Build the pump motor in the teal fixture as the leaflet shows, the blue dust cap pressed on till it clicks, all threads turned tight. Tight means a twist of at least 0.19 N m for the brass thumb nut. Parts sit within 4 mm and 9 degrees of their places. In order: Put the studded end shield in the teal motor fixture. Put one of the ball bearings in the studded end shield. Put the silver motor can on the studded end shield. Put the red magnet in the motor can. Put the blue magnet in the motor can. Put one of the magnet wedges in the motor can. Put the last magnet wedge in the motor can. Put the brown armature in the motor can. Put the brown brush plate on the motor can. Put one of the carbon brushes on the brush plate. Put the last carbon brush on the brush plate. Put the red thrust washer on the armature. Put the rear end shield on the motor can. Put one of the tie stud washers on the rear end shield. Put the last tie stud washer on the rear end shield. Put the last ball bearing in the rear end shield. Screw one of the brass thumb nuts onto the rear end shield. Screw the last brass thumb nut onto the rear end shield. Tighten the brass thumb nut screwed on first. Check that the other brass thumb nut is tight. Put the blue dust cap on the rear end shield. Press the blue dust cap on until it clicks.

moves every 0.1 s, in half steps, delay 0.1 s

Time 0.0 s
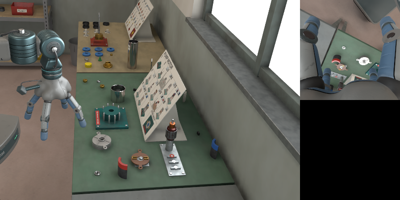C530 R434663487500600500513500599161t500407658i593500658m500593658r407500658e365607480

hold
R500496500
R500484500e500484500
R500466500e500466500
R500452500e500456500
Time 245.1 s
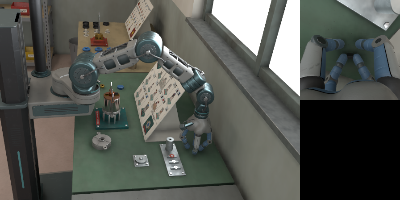C530 R566727545500600500514500599035t500469657i530500657m500523658r478500658e507619549

R500500500
hold
Rm500506500r495500499
Rm500505499
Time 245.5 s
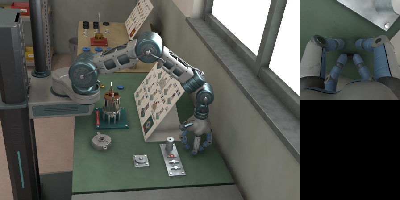C530 R566727545500600500514500599035t500469657i530500657m500523658r478500658e507619549

Rm500505499r495500499
Rm500506500r494500500
Rm500504500r494500500
Rm500502500r496500500
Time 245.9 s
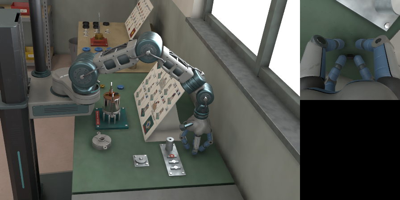C530 R566727545500600500514500599040t500469657i530500657m500528658r473500657e507619549

hold
hold
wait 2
R500488500
R500474500500504500500
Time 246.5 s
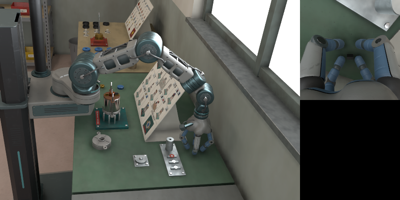C530 R566727545500600500514500599042t500469657i530500657m500530658r469500657e507619549

R505460504500528500500
R508456506500556500500
R511460509500576500500
R511468509500584500500
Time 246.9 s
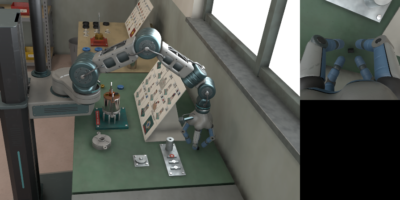C530 R567720545500600500534500594042t500469657i530500657m500530658r469500657e506615550

R511474509502576501500
R509480508500562500500
R505490504500536500500
hold
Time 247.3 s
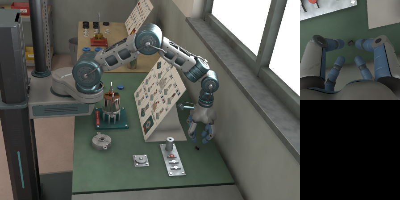C530 R569714547500600500578500562042t500469657i530500657m500530658r469500657e507612552

hold
hold
R488490480500500500500
R476480457
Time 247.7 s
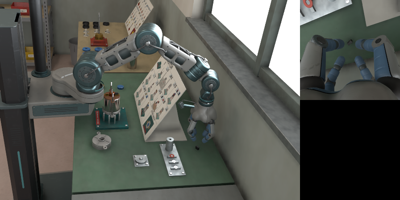C530 R569713547500600500581500558042t500469657i530500657m500530658r469500657e507612552

R463474431e462484458
R459474417
R458476419
R465480433
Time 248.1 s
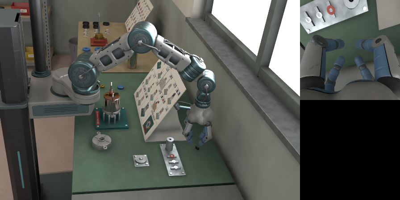C530 R562709534500600500581500558042t500469657i530500657m500530658r469500657e500609544

R480488461
hold
hold
hold
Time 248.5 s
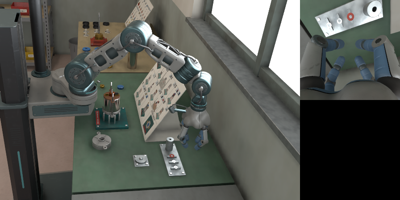C530 R557706525500600500581500558042t500469657i530500657m500530658r469500657e495606540

Ri501500500
Rt500491503i513500503m500509503r486500504
Rt500471506i543500505m500529505r454500504
Rt500455504i571500495m500550503r425500492
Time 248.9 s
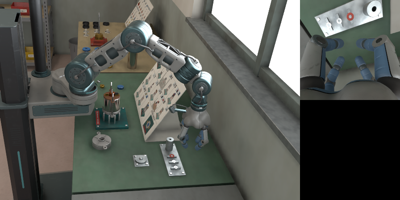C530 R557706525500600500581500558051t500464659i536500659m500534659r463500659e496607540

Rt500448497i577500480m500554497r423500479
Rt500464494i557500476m500539494
Rt500481495
Ri513500490r489500491
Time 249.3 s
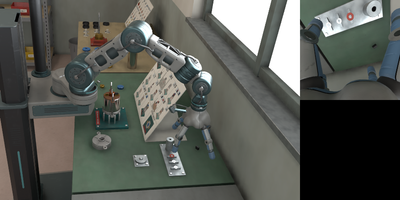C530 R557706525500600500581500558160t500410658i616500645m500589659r384500645e496607540

Rm500503499
R502500501t500506500i503500498m500494500r497500497
R505502509500498500500t500512500m500488500
R512504517t500512500m500488500
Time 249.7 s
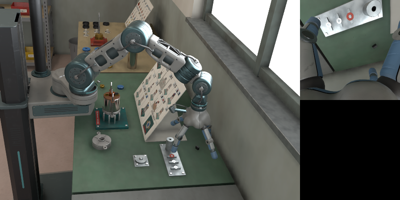C530 R558706525500600500581500558161t500410658i624500638m500590658r377500638e496607540

R518506525500496500500t500511500m500489500
R522508530500494500500t500511500m500489500
R525512536500492500500t500511500m500489500
R528514538500492500500t500511500m500489500
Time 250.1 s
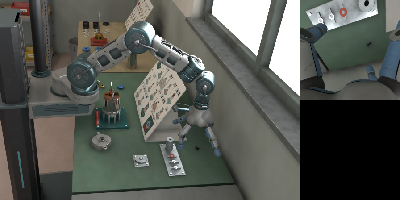C530 R562707531500600500579500561131t500426658i624500638m500575658r376500638e499608542

R527510537t500511500m500489500
R521504535500498500500t500511500m500489500
R516498534t500511500m500489500
R513494531500504500500t500511500m500489500
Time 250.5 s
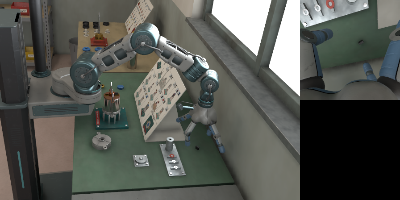C530 R567709539500600500577500564105t500439658i624500638m500563658r376500638e503611547

R507496526500506500500t500512500m500489500
R504496521500506500500t500512500m500488500
R503498515t500512500m500488500
R504500514501502498500t500513500m500487500
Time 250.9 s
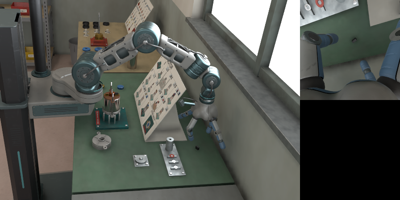C530 R568708544499600500580501561077t500454658i624500638m500550658r376500638e505610550

R504502511501504498500t500513500m500487500
R501502508t500513500m500487500
R501506508500502500500t500513500m500487500
R501508508t500513500m500487500
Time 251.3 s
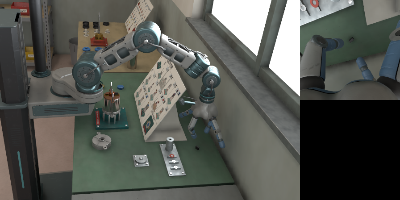C530 R569709546500600500581500559047t500470658i624500638m500535658r376500638e505610551

R501510506m500487499
R500512503500502500500t500506499m500488499
R500516500t500504499m500494499
R500518500t500501500
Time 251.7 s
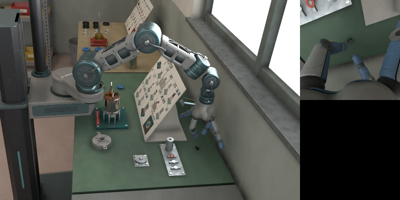C530 R569711547500600500581500558021t500481658i624500638m500521657r376500638e506611552

R500512500t500507497i499500501m500491496r501500502
Rt500501500i499500500m500498500r499500500
Rt500507497i498500501m500490496r502500502
Rt500497501i501500499m500503501r499500499
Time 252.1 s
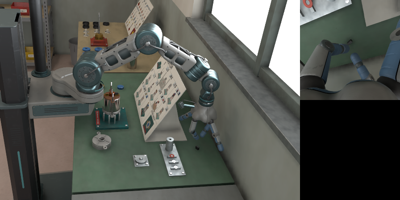C530 R569713547500600500581500558011t500485656i624500639m500515655r376500639e507612552

R500504500t500497501i501500499m500503502
R500524500500498500500
R501544498
R501552498
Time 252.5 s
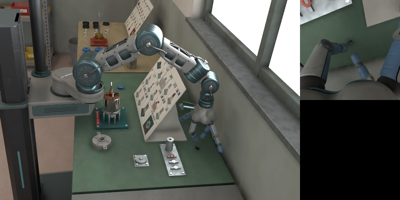C530 R569717547500600500581500559016t500483657i624500638m500517657r376500638e507613552

R500548500
R497538500
R500526500e503518497
R500512500
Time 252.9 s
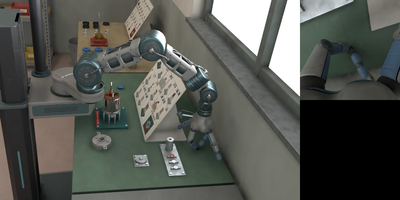C530 R569726547500600500581500559016t500482657i624500638m500518658r376500638e511618552

hold
R500500500
hold
Rt500504500m500495500
hold
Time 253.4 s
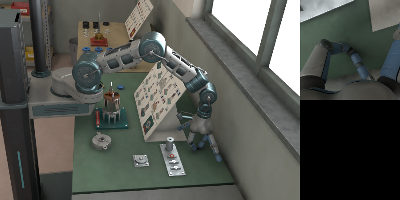C530 R569727547500600500581500559016t500482657i624500638m500518658r376500638e511620551

Rt500504500m500495500
Rt500504500m500495500
Rt500504500m500495500
Rt500505500m500497500
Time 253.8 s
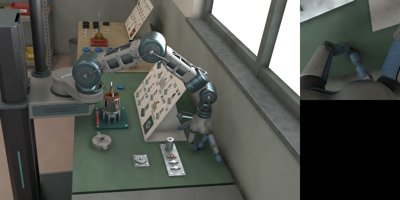C530 R569727547500600500581500559006t500487657i624500638m500512658r376500638e511620551

Rt500502499i499500501m500495497r501500501
Rt500504497i497500503m500490494r506500505
Rt500506496i494500505m500487492r507500506
Rt500506496i493500505r507500506
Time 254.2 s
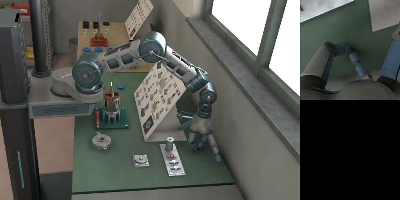C530 R569727547500600500581500559004t500488657i622500639m500511658r378500640e511620551

Rt500508496i493500505m500488494r507500505
Ri493500505r507500505
Ri493500505r507500505
R500498500i494500504r507500505
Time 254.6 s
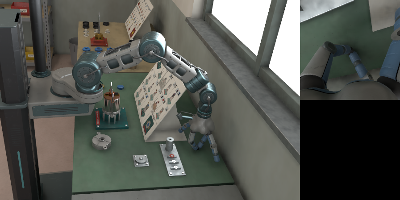C530 R569727547500600500581500559003t500489657i614500645m500511658r387500646e511620551

R500484500i494500504r507500505
R500470500i494500504r507500504
R500462497500498500500i495500503r507500504
R498464493500494500500i495500503r506500503
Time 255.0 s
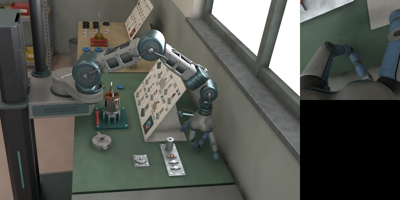C530 R569723547500600500581500559003t500489657i607500650m500511658r395500652e510618551

R497466485500490500500i494500503r506500503
R496468476499484502500
R492468462499476502500i496500503r504500502
R487470453500468500500
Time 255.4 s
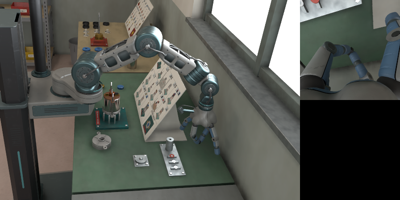C530 R568715543500600500575500567003t500489657i601500653m500511658r401500655e507614550

R479470452500468500500i496500502
R472472459500470500500
R461466468500474500500
R448460475500478500500
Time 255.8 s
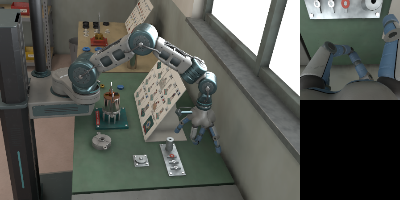C530 R563709534500600500557500582003t500489657i597500656m500511658r402500656e502610545

R430450487500484500500
R418442500502490501500
R410440512500492503500
R408444521e407450507
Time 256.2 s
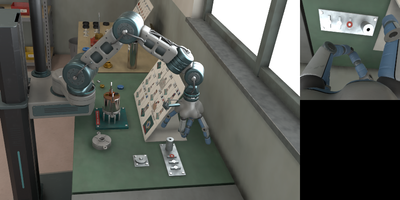C530 R548698532501600500548500588003t500489657i597500656m500511658r402500656e488600542

R409446532499496502500
R410448540502496501500
R416452553502494501500
R422458558500494503500
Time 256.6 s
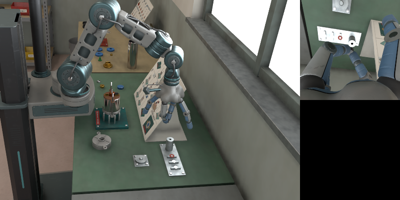C530 R529687539501600500545500589003t500489657i597500656m500511658r402500656e467589545

R433464554500496503500
R449472546
R472484528502498501500
hold
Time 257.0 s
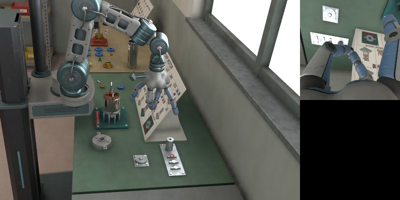C530 R516680549501600499542500591003t500489657i597500656m500511658r402500656e451584548

hold
hold
B499500501
B493500509
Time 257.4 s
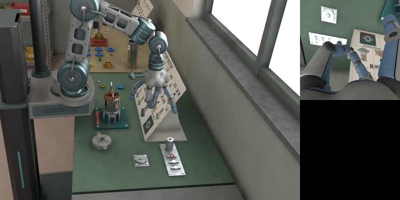C530 R515680550501600500541500591003t500489657i597500656m500511658r402500656e450584548

B483500523
R496498502 B471499540
R497498503500500500500 B461498554
B453497563
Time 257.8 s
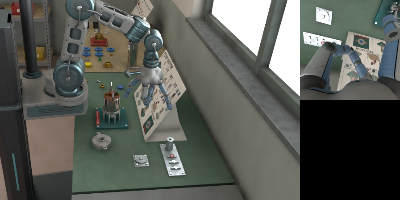C530 R509680557500600500533500594003t500489657i597500656m500511658r402500656e445584549

R500500500 B450497566
B450497565
B453497561
B458498553
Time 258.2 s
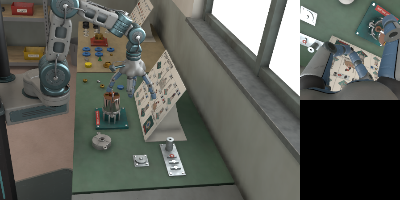C530 R493680569500600500516500599003t500489657i597500656m500511658r402500656e431584550

B467499541
B479499527
R503502500 B491499512
R503502500
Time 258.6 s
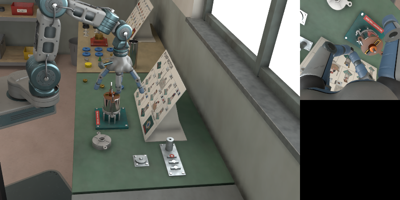C530 R480680576500600500502500600003t500489657i597500656m500511658r402500656e421584548

hold
hold
hold
hold
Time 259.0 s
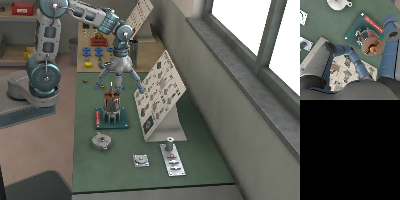C530 R480680576500600500502500600003t500489657i597500656m500511658r402500656e421584548

R481496523500492500500 B500500500
R461494548500484500500
R446500567500480500500
R442508571500478500500
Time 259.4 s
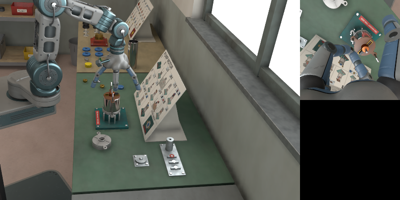C530 R475679582500600500495500600003t500489657i597500656m500511658r402500656e419584548

R455516556500482500500
R471522536502488501500
R485532516500494503500
R495536506
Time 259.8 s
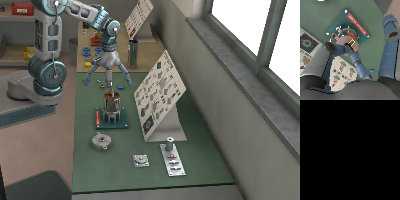C530 R466683593500600500483500599003t500489657i597500656m500511658r402500656e418583551

R499524502
hold
hold
hold
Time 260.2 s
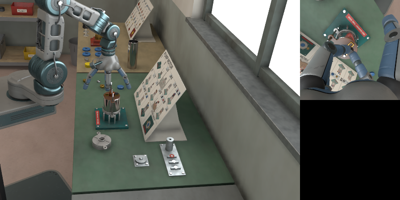C530 R466687593500600500483500599003t500489657i597500656m500511658r402500656e420584553

R497506500502498488500
R493510499503498477500
R491512498504500473500
R493512499505500475500
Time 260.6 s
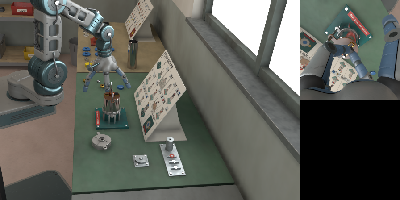C530 R465689593510599501483500598003t500489657i597500656m500511658r402500656e417583551

R497514500504500485500
R497512500
R501510498
R504508501
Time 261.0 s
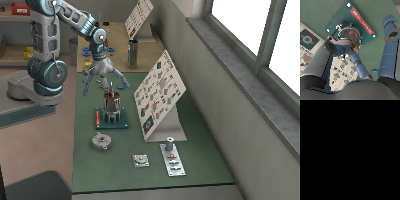C530 R465691593519598504483500599003t500489657i597500656m500511658r402500656e414583548

R504508501
R502508501t500506497m500487493
R502508501497500510500
R504508501496500520500e525508517
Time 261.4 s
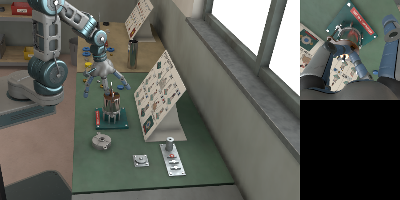C530 R465693593518598503483500598003t500489657i597500656m500511658r402500656e416583550

R504504501497500516500
hold
R500500500
hold
